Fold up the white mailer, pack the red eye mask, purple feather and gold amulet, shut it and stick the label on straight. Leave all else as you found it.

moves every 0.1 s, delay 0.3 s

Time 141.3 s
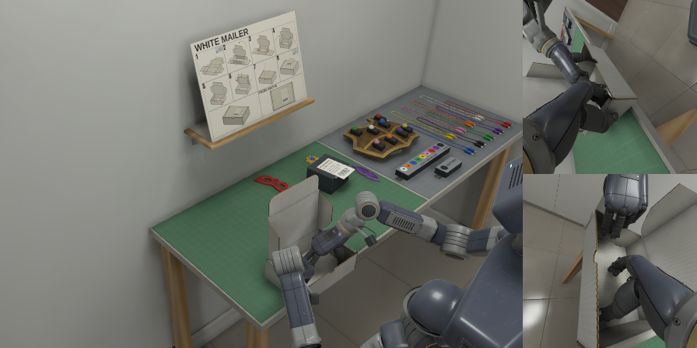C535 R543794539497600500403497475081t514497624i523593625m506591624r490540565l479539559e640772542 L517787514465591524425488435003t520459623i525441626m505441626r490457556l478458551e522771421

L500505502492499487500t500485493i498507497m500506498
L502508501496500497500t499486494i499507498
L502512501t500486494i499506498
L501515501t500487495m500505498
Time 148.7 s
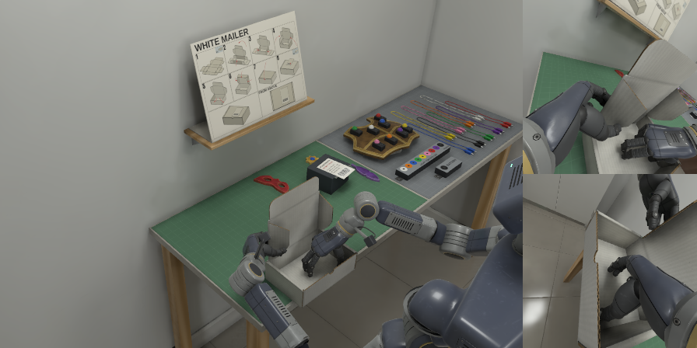C535 R543795538498600501403499474080t513497624i524593625m506591624r490540565l479539559e640772542 L506768536570546555562500422033t515483625i524434626m507434625r490460566l478461560e528778429

L499500503500498500500i500501500m500505500
L500500502500498500500m500505500
Lt500495500i500502500m500501500
Lt501479496i498510497m499507496r500500499l501500499
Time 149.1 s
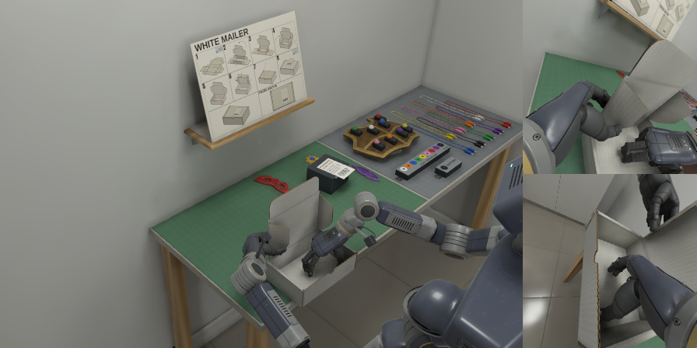C535 R543795538498600501403499474080t513497624i524593625m506591624r490540565l479539559e640772542 L506768537568545557564500424028t515484625i524440626m507441625r490460566l478461560e528778429

Lt503463489i497517493m498514492r500500497l501500497
Lt505457483i496521490m498519488
Lt504471487m499517489r500500497l501500497
Lt503473488i496519491m499519490r500500497
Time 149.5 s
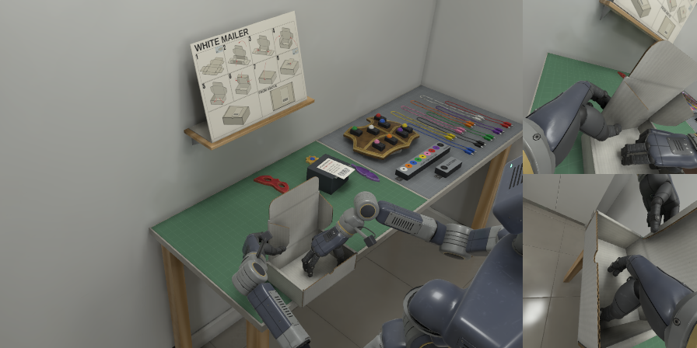C535 R543795538498600501403499474080t513497624i524593625m506591624r490540565l479539559e640772542 L506768537567545559566500425021t515480625i524443626m507443625r490460566l479461559e528778428

Lt504472487i498520491l501500498
Lr500500497l500500498
Lt502476490i496515493m498515491l500500498
Lt502479492i497513494m499513492r500499497l500500498
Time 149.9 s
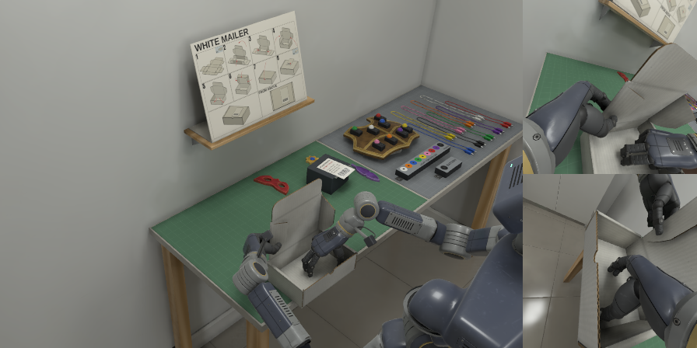C535 R543795538498600501403499474080t513497624i524593625m506591624r490540565l479539559e640772542 L506768538567545559566500425001t515465622i521449623m506449623r490460562l479461556e528778428

Lt501479492i497512494l500499498
Lt502478491i498513493
R503515500 Lt503472488i497516492m499516490r500499499l500499499
R503507500t502503501m500502501r500500501 Lt501478491i495509495m500512492l500499499
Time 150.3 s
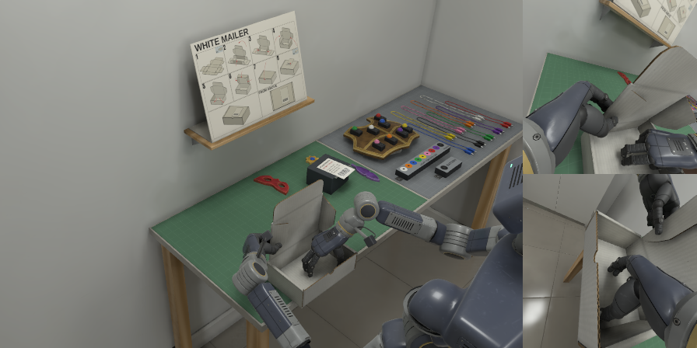C535 R543795538498600501403499474080t513497624i524593625m506591624r490540565l479539559e640772542 L506768537567545559566500425001t515467623i521451624m506450624r490460559l479461553e528778428

R502499501t502502501i500502500m500503501e502499503 L499499501t501479492i496510495m499512493r499499499
R498497505t502501501m500503501l500500501e499495504 L495499505t501477491i496511494m499513492r499499499l500499499
R492497509t501500500m500503500r500500501 L492499509t501479492m498512493r500498499
R490498511i500501500 L490499511i497511495
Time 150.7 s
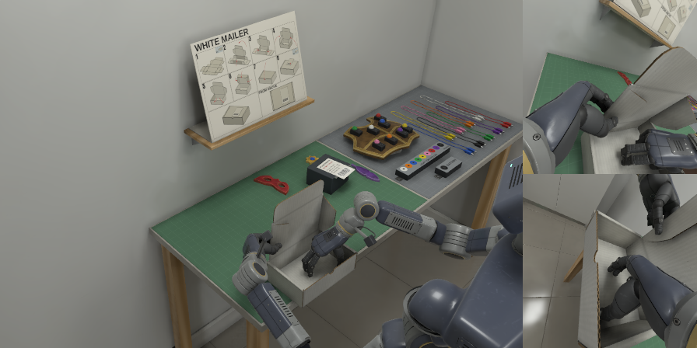C535 R544795538499600501403499474080t513498624i524593625m506592624r490540565l479539559e640772542 L506768538567545559566500425001t515467623i524452624m506451623r490459557l478459552e528778428

R490499512m500501500 L490499512i497511495
R490499512 L490499512500499500500
R490499512 L490499511
R490499511500499501500 L490499511t501477491i497512494m497512492
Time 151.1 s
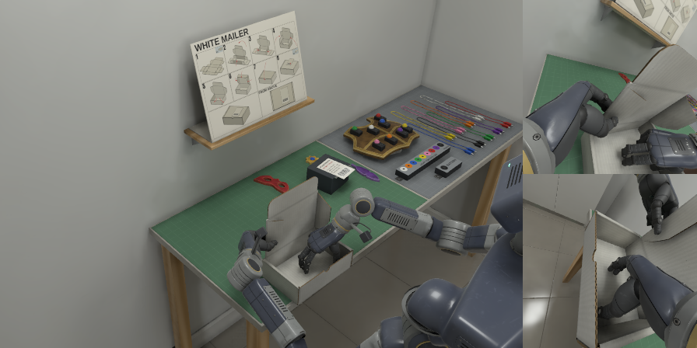C535 R540794542499600500403499474082t515499624i524595625m506595625r490540566l479539560e638769544 L502768541567545558566500425001t516467623i524451624m507451624r490457556l478458551e526776431

R490499511 L490499511t501479492
R489499512 L490499511t501476490i498514493m497514491
R490500512 L490500512500499501500t502472488i498516491m498515490
R490500512 L490499512t503469485i497518490m498517489
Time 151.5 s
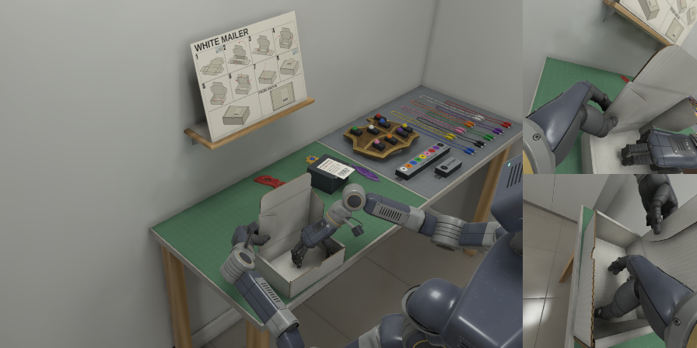C535 R536794547498600499404498474082t515499624i524595625m506596625r490540566l479539560e633766545 L497768547567545559566500425001t515467623i521451624m507451624r490457556l478458551e523772436

R491500511 L491499510500499500500t502475490i498514493m498514491
R495499506 L495499506t501480492i497510495m498512492
R499499501
Li499512494
